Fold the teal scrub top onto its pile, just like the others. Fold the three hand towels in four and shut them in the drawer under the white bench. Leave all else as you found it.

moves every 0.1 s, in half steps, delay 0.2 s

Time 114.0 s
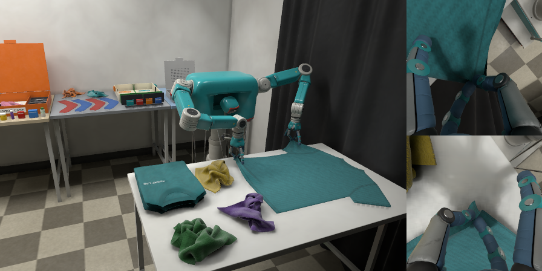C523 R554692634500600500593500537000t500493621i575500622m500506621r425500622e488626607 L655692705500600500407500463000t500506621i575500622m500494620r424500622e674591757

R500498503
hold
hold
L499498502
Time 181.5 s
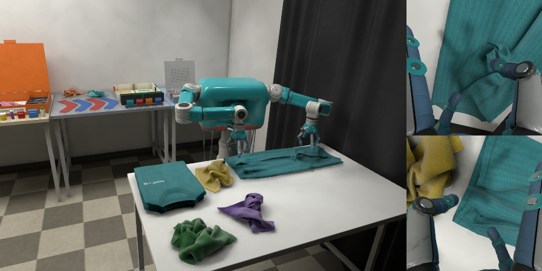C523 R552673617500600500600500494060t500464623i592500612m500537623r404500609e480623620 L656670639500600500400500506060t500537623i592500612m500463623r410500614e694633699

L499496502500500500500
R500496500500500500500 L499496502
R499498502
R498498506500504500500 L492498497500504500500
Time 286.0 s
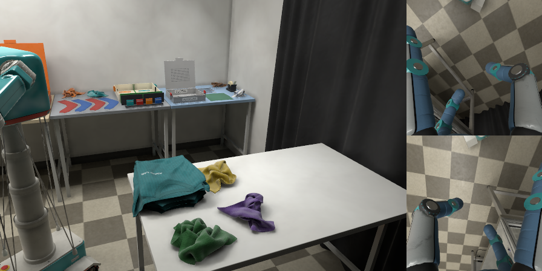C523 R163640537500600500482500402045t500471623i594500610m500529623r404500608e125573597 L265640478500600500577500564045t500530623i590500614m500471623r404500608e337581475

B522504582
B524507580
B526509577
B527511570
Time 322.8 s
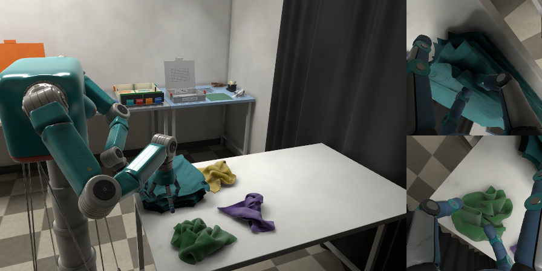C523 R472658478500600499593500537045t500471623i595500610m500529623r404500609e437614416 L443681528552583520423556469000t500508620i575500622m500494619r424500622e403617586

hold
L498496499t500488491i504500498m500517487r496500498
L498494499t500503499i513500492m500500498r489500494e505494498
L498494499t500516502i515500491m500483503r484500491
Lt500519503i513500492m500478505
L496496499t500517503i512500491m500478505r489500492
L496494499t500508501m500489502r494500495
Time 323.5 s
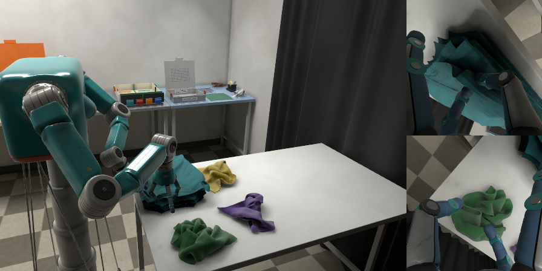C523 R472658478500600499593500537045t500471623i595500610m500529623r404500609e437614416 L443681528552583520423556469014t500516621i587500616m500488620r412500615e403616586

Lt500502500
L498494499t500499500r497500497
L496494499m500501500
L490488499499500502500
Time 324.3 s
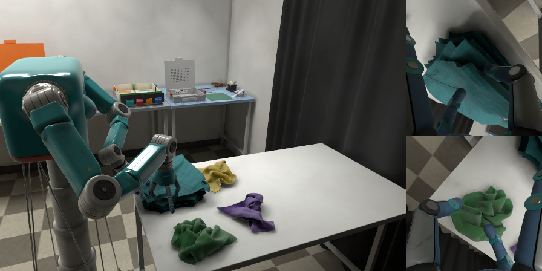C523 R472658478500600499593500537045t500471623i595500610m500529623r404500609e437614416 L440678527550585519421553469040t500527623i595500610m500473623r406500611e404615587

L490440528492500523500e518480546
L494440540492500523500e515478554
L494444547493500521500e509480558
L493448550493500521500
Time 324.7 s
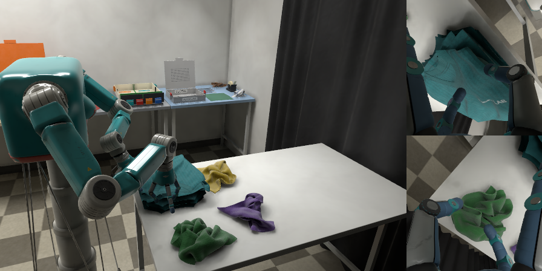C523 R472658478500600500593500537045t500471623i595500610m500529623r404500609e437614416 L437666531537592514415540466039t500527623i595500610m500474623r406500611e407612596

L493454555493500521500
L494462559493500519500
L494468564494500517500
L498472567495500513500
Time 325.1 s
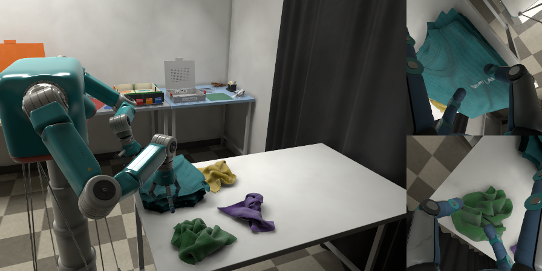C523 R472658478500600499593500537045t500471623i595500610m500529623r404500609e437614416 L435655544521597508409523464039t500527623i595500610m500474623r406500611e406609610

L499476568497500509500
L501478568497500508500
L504478567497498508500
L506482568499498508500
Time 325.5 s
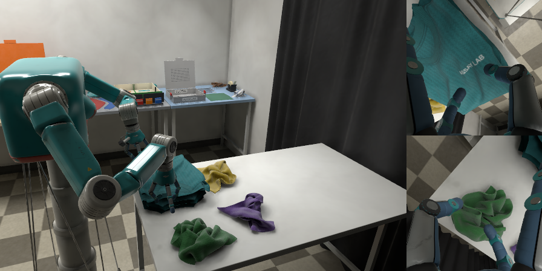C523 R472658478500600499593500537045t500471623i595500610m500529623r404500609e437614416 L435650558513599504408514464039t500527623i595500610m500474623r406500611e402606623

L506484568499500508500e479476554
L508486568497500508500e477474553
L510486569497500508500
L509490571497500508500
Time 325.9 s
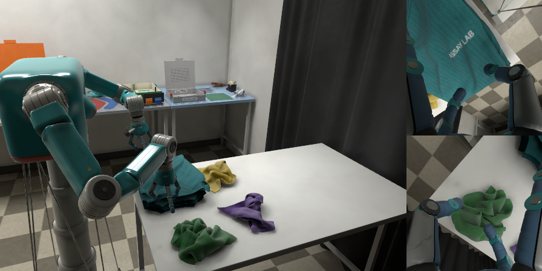C523 R472658478500600499593500537045t500471623i595500610m500529623r404500609e437614416 L436647573508600503407508463039t500527623i595500610m500474623r406500611e397601635

L510492569497500508500
L510494563498500506500
L509494554498500506500
L506496538
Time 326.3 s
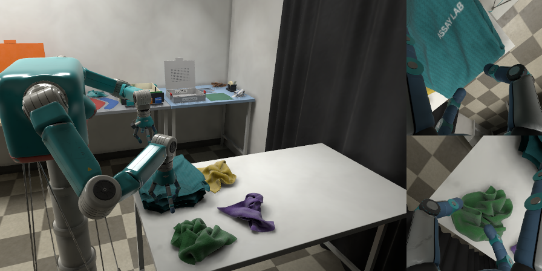C523 R472658478500600499593500537045t500471623i595500610m500529623r404500609e437614416 L438646588502600500407502463039t500527623i595500610m500474623r406500611e391597643

L505498527499500502500
L502498513
hold
hold
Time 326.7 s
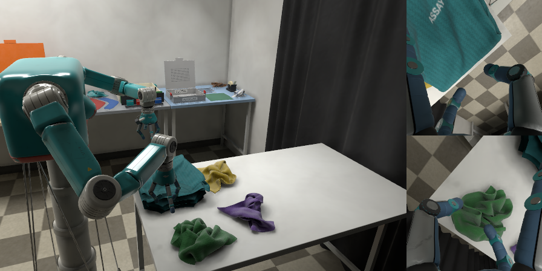C523 R472658478500600499593500537045t500471623i595500610m500529623r404500609e437614416 L439646594500600499407500463039t500527623i595500610m500474623r406500611e389596646

R499498502501494498500t500506500i502500498m500491500
R501500503501488498500m500489500
R501500504500480500500t500506500m500494500
R502502505500474500500t500506500m500495500
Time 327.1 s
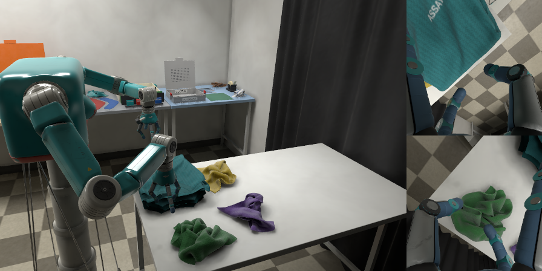C523 R472658478500600500591500541036t500475623i594500610m500524624r404500609e437614416 L439646594500600499407500463039t500527623i595500610m500474623r406500611e389596646

R502504507500468500500t500503499i502500498m500496498
R502506507500466500500t500509496i500500499m500486494r502500502
R504508508500464500500t500504498i502500498m500495498r501500500
R506510508500462500500t500508497i500500499m500491496r502500502
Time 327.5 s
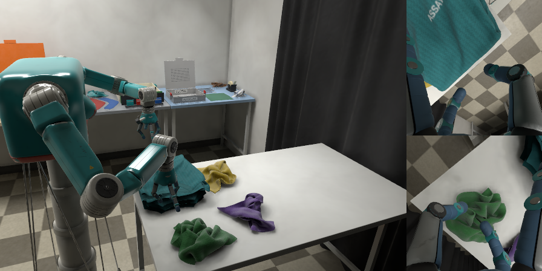C523 R473659480500600500582500558026t500480623i594500610m500519623r404500609e439613417 L439646594500600500407500463039t500527623i595500610m500474623r406500611e389596646

R503514510500462500500t500498502i504500497m500506503r499500499
R505514510500464500500t500499501i503500497m500499501r498500498
R505516510501464498500t500496502m500507503r497500497
R503518510501462498500i503500497
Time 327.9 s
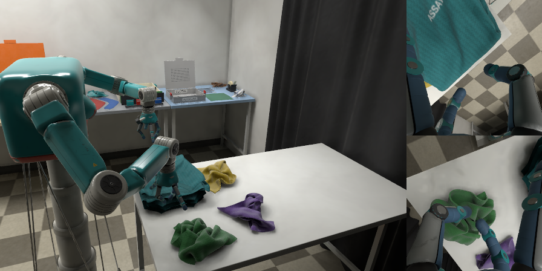C523 R474662482500600500560501580017t500484622i593500612m500514621r406500611e441611418 L439646594500600500407500463039t500527623i595500610m500474623r406500611e389596646

R503518510500462500500t500498501i502500498r497500497
R505520510500462500500i502500498r498500498
R505522510500464500500
R503520510500464500500i502500498
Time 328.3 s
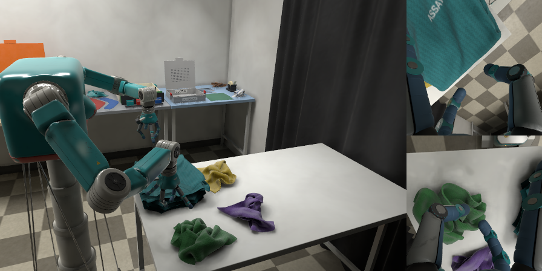C523 R475666484500600500539500592023t500482623i592500612m500518623r406500611e443611420 L439646594500600500407500463039t500527623i595500610m500474623r406500611e389596646

R503520510500462500500
R505522510500462500500r498500498
R505526510501462498500
R505528510501464498500
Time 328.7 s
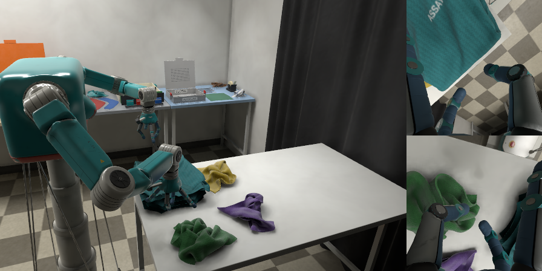C523 R476671486500600499511501599023t500482623i590500614m500518623r407500611e445611422 L439646594500600500407500463039t500527623i595500610m500474623r406500611e389596646

R505532510500464500500r498500498
R505534510500464500500
R505534510500466500500r496500496
R503530510501470498500
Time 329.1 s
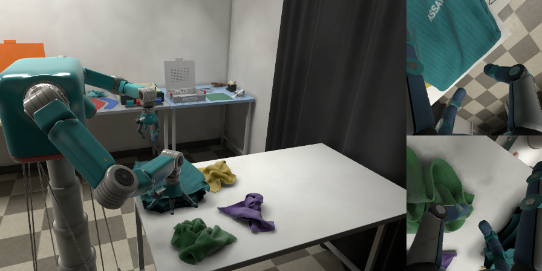C523 R478679488500600499484500599024t500482623i590500614m500518623r408500612e446612426 L439646594500600500407500463039t500527623i595500610m500474623r406500611e389596646

R502522507501478498500
R501516504500486500500
R501506503500492500500
hold
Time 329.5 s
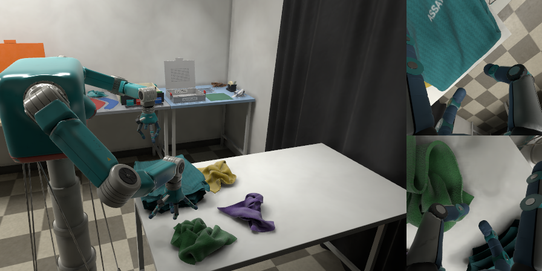C523 R479685490500600500465500594024t500482623i590500614m500518623r408500612e447613429 L439646594500600500407500463039t500527623i595500610m500474623r406500611e389596646

hold
hold
hold
R499512497
R501524498
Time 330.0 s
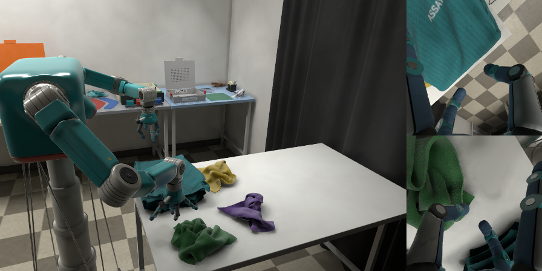C523 R479686490500600500463500593024t500482623i590500614m500518623r408500612e447613429 L439646594500600500407500463039t500527623i595500610m500474623r406500611e389596646

R500530500
R500528500
R500530500
R500528500
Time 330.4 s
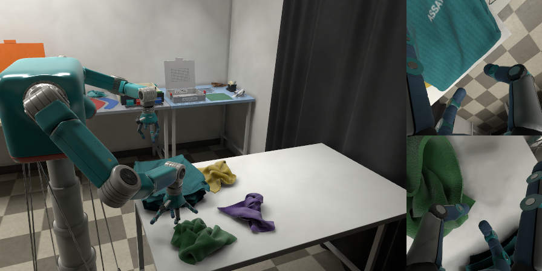C523 R479692490500600500463500593024t500482623i590500614m500518623r408500612e446615431 L439646594500600500407500463039t500527623i595500610m500474623r406500611e389596646

R498528499
R499526497
R498516499
hold
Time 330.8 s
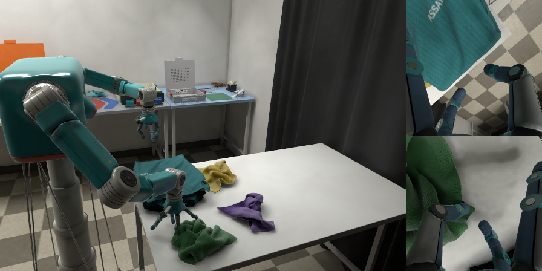C523 R479699490500600500463500593023t500482623i590500614m500518623r408500612e444618433 L439646594500600500407500463039t500527623i595500610m500474623r406500611e389596646

hold
Rt500502500i506500495m500498500
Rt500504499m500494498r496500497
Rt500501500m500498500
Rt500504498m500493497
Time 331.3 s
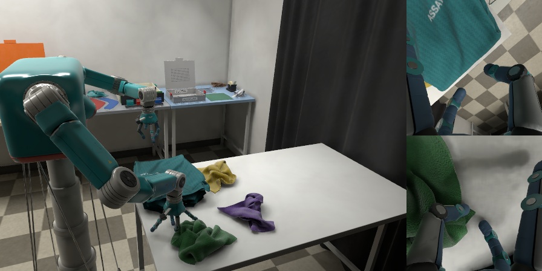C523 R479699490500600500463500593018t500484622i594500611m500516622r407500611e444618434 L439646594500600500407500463039t500527623i595500610m500474623r406500611e389596646

Rt500501501m500500501r498500498
Rt500503499m500495498r500500499
Rt500509496i498500502m500487493r503500502
Rt500501500i500500499m500498500r499500500
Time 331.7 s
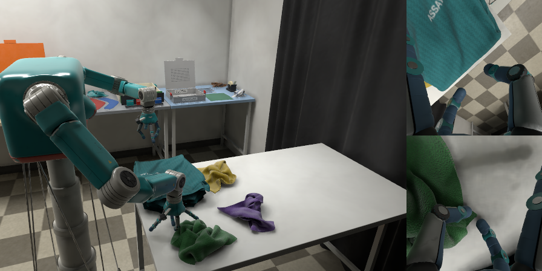C523 R479699490500600500463500593012t500487622i596500609m500512621r405500609e444618434 L439646594500600500407500463039t500527623i595500610m500474623r406500611e389596646

Rt500504498i498500501m500494497r501500501
Rt500496502i501500499m500505503r498500499
Rt500504498i501500499m500495497r502500502
Rt500509495i499500501m500488493r505500504
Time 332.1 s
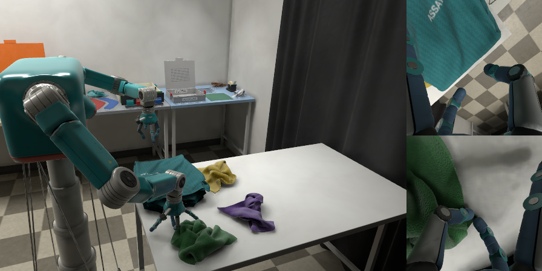C523 R479699490500600500463500593003t500490620i592500612m500507619r405500610e444618434 L439646594500600500407500463039t500527623i595500610m500474623r406500611e389596646

Rt500510494i496500503m500486491
Rt500495503i504500496m500506504r498500498
Rt500500501i503500497m500501501r499500499
Rt500494504i506500495m500508505r495500496
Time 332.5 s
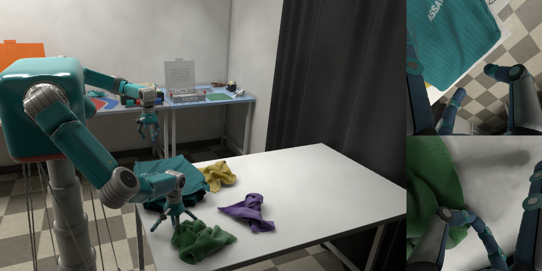C523 R479699490500600500463500593000t500492620i591500613m500504618r408500612e444618434 L439646594500600500407500463039t500527623i595500610m500474623r406500611e389596646

Rt500504499i501500499m500495498r499500500
Rt500498503i502500498m500505504r497500498
Rt500502500m500500501r500500499
Rt500505498i497500503m500495497r502500502
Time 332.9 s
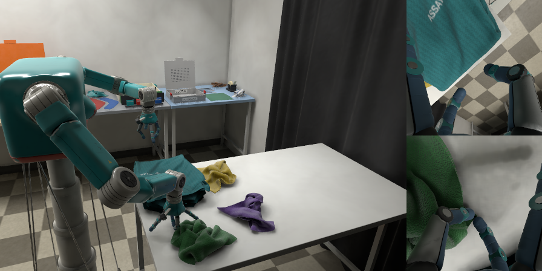C523 R479699490500600500463500593001t500492622i595500610m500506621r405500609e444618434 L439646594500600500407500463039t500527623i595500610m500474623r406500611e389596646

Rt500510494i495500504m500486491r505500504
Rt500510494m500486491r505500504
Rt500511493i495500504m500485489r505500504
Rt500516488i494500504m500478482r505500504
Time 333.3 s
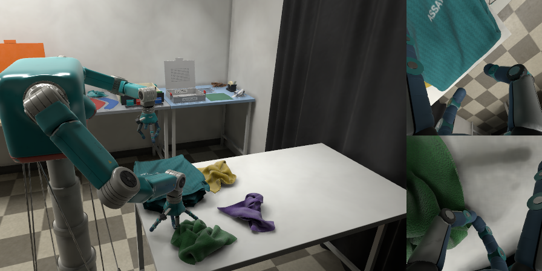C523 R479699490500600500463500593000t500495620i590500613m500504619r409500613e444618434 L439646594500600500407500463039t500527623i595500610m500474623r406500611e389596646

Rt500498503i506500495m500504504r494500495
Rt500499503m500503504
Rm500502504
Rt500503501m500498502
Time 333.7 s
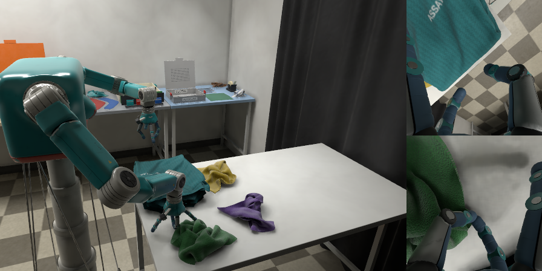C523 R479699490500600500463500593000t500495622i594500611m500506622r406500610e444618434 L439646594500600500407500463039t500527623i595500610m500474623r406500611e389596646

Rt500504501m500496501
Rt500505500m500494502
Rt500506500m500493501
Rt500509494i499500501m500486493r501500501
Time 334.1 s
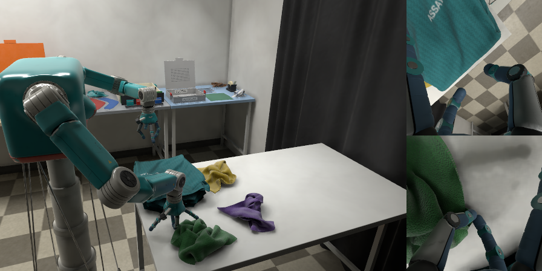C523 R479699490500600500463500593000t500496625i596500609m500505625r404500608e444618433 L439645594500600500407500463039t500527623i595500610m500474623r406500611e389596646

Rt500520487i496500503m500472482r504500504 L500498500
Rt500529478i495500504m500460468r505500504
Rt500529478i495500504m500459467r505500504
Ri495500504r505500504
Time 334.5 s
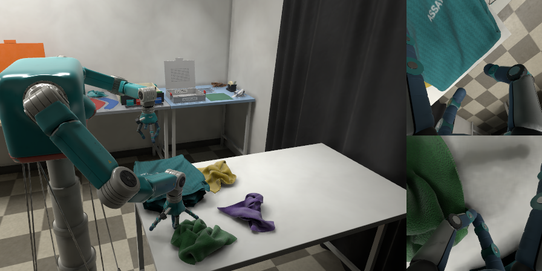C523 R479698490500600500463500593000t500497624i592500611m500503627r407500612e444618433 L439646594500600499407500463039t500527623i595500610m500474623r406500611e389596646

Rt500527479i495500504m500459466r505500504
Ri494500504m500459465r505500504
Ri494500504r506500504
Ri494500504
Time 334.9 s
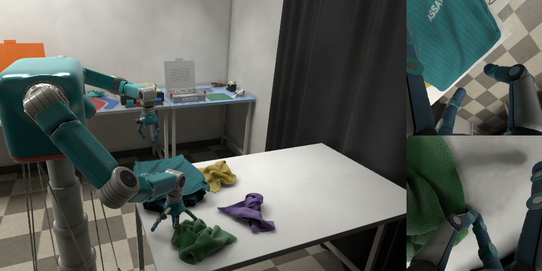C523 R479698490500600500463500593000t500497624i587500615m500503627r412500615e444618433 L439646594500600500407500463039t500527623i595500610m500474623r406500611e389596646

Ri494500503
Ri494500503r503500502
Ri495500503r504500502
Ri495500502
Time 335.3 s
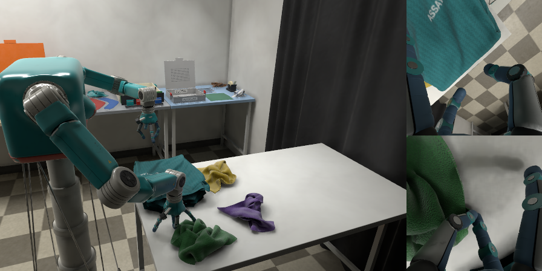C523 R479698490500600500463500593000t500497624i580500620m500503627r416500618e444618433 L439646594500600500407500463039t500527623i595500610m500474623r406500611e389596646

R498502499r502500501
R498496499r503500501
R498490499
R497482501r503500501
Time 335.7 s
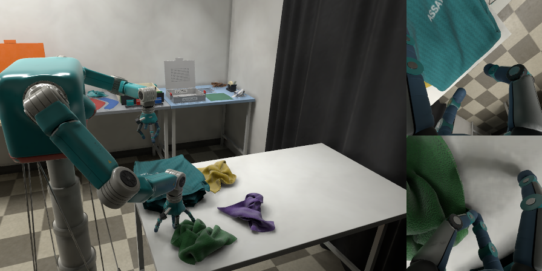C523 R479698490500600500463500593000t500497624i575500622m500503627r420500620e445618433 L439646594500600500407500463039t500527623i595500610m500474623r406500611e389596646

R496472501r503500501
R496468501
R498466499r502500501
R498466499
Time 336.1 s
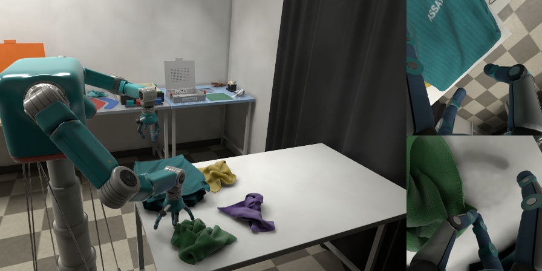C523 R479693490500600500463500593000t500497624i575500622m500503627r424500621e445616431 L439646594500600500407500463039t500527623i595500610m500474623r406500611e389596646

R497468501
R496474501t500500499i505500498m500498498r495500498
R496478499i512500494m500499496r488500494
R498484499t500500499i515500491m500499496r485500491
